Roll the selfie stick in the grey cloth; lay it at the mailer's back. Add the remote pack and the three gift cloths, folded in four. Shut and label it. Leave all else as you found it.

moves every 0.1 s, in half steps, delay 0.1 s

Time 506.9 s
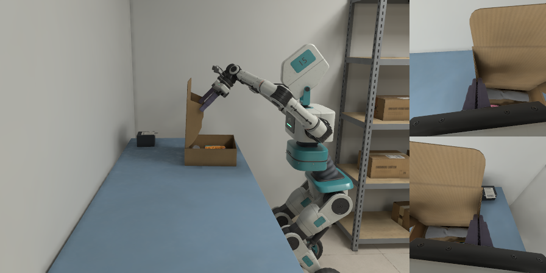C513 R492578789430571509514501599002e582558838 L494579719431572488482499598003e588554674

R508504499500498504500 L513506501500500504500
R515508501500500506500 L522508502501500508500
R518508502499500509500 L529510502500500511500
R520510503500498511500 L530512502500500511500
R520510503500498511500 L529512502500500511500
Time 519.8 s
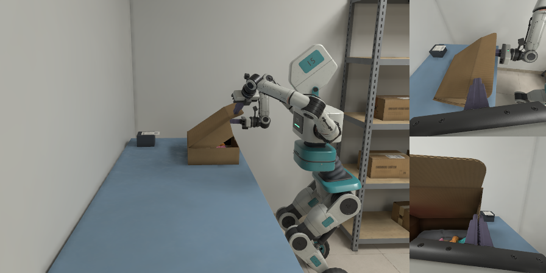C513 R523607792400498503503507600003e599552839 L540584729473566570593500536000e618563642

L494528502501490502500
L494528502501490502500
L492528503503492501500
L490528502503492501500
L488528502503492501500
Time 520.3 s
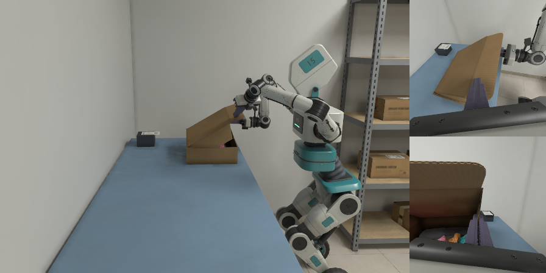C513 R523607792400498504504506600003e599552839 L540588729466563570590500544000e621565639

R502496495500496500506 L488526502503492501500
L487526500500492500500
R502498495497496499500 L489520500
L494514500498498501500
R501498497
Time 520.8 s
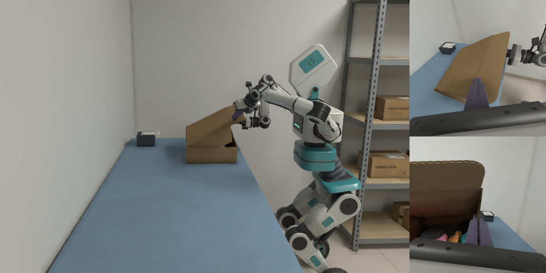C513 R523607792400498504504506600003e599552839 L538591729462561570588500548000e622566638

hold
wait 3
L496506501
L500504500497502499500
L503500501496506500500
L507494502495506498500
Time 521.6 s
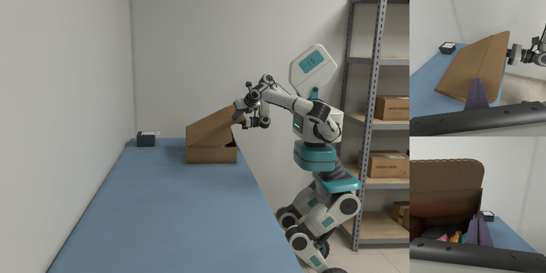C513 R523607792400498504503506600003e599552839 L538591729463562570589500546000e621566638

L507490502495506498500
L506488500496508500500e495488510
L504488500497508499500
L504486500497508497500
L502486499495508498500
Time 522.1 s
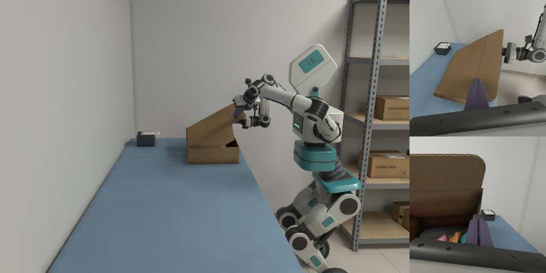C513 R523607792400500502502507600003e600552840 L540587730470565570592500540000e620564641

L502484499497508499500
L503484501497508499500
L500486500497508499500
L498486501497510499500
L498486501497510499500
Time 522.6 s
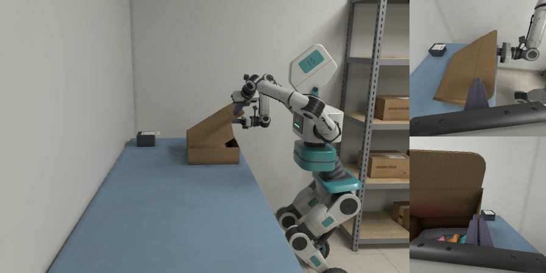C513 R523607792400500502502507600003e600552840 L540583730476567570595500532000e616562645

L497486499498508501500
L496488500498506501500
L496488500497506499500
L496486501497508499500
L496486500498508501500
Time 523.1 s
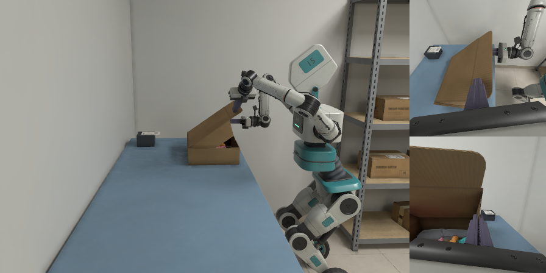C513 R523607792400500502502507600003e600552840 L539580730482569570597500525000e612561649

L493488498498506501500
L491488499500506500500
L492490501499508498500
L492490501498508501500
L491490499498508501500
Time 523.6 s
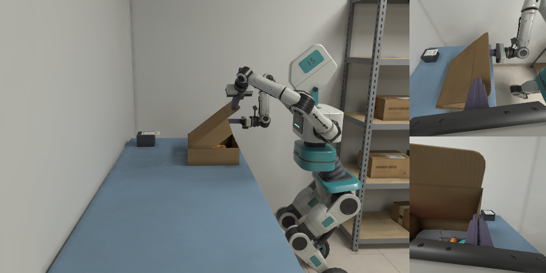C513 R523607792400500502502507600003e600552840 L536576730487570570598500518000e608560654

L489490498500506500500
L489492500500506500500
L489492500500506500500
L489492500
L489490500
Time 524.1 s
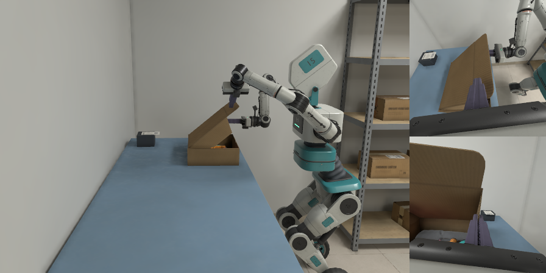C513 R523607792400499502502507600002e600552840 L533574729491570571599500513000e604560660

L491488499
L492490501
L494494500
hold
hold
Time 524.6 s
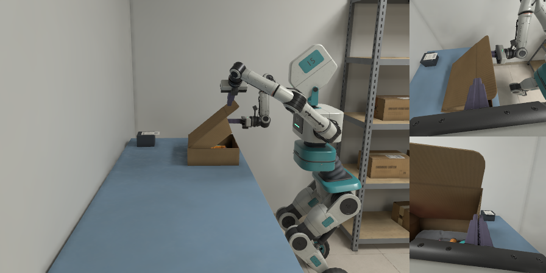C513 R523607792400499502502507600002e600552840 L532572729491570571599500513000e602559663

hold
L502498516
L505496537500498500500
L507496559500496500500e504484516
L508496574500496500500
L508496578500496500500
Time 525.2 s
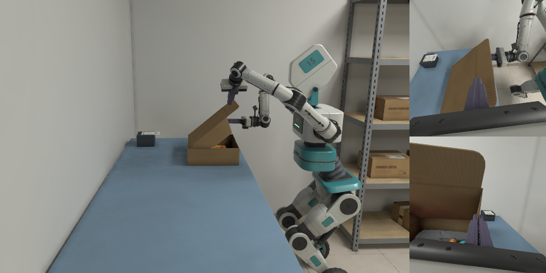C513 R523607792400499502502507600002e600552840 L533571739489570570599500515000e602556666

L506496579500494500500
L505498583
L505498588
L505498588
L504498586e492488554
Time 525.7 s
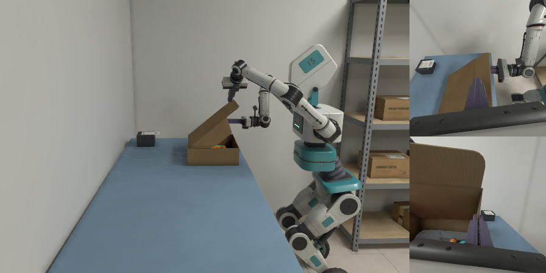C513 R523607792400499502502506600002e600552840 L535571763488571570598500518000e599553679

L505500573e496490546
L506500556e500494534
L506508540
L508514529
L510516516503498501500
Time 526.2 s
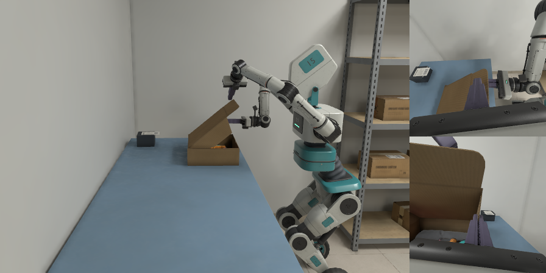C513 R523607792400499502502506600002e600552840 L536572779488571570598500518000e599551687

L510512503503494501500
L510510498502492499500
L511510500500492500500
L511512500500492500500
L513512500502492499500
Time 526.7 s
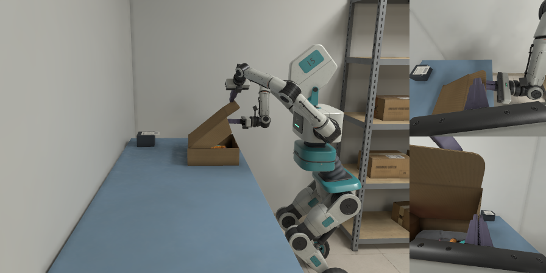C513 R524607792400499502502506600002e599552840 L539575780482569570597501524000e602550682

L513514500502492499500
L513514500502492499500
L513516500502492499500
L513516501502494499500
L511516502499496498500
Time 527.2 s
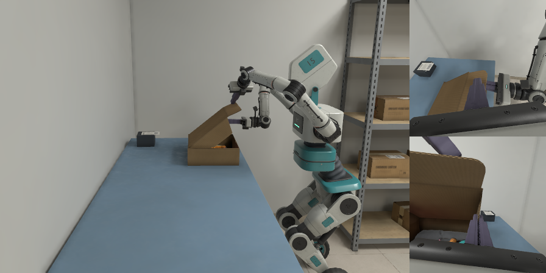C513 R524607792400498502502507600002e599552840 L541577780475566570594501533000e605548676

L507514502499496498500
hold
L506508500
hold
hold
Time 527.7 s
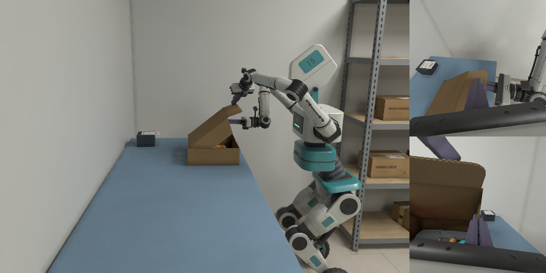C513 R524607792400499502502507600002e599552840 L541579780473566570593501536000e606547675

L507510502
L507512502499498498500
L509516501499496498500
L506518500502494499500
L504522500502492499500
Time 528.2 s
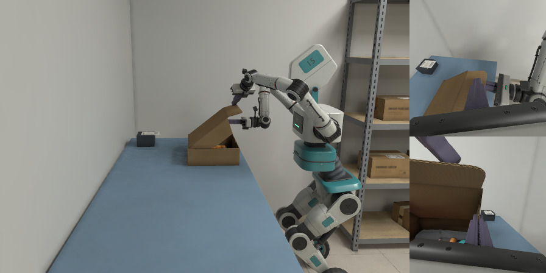C513 R524607792400499502502506600002e599552840 L542580780471565570592500538000e608546674

L504522500500492500500
L504522500500492500500
L504524499503492501500
L501522497503492501500
L499522498503492501500
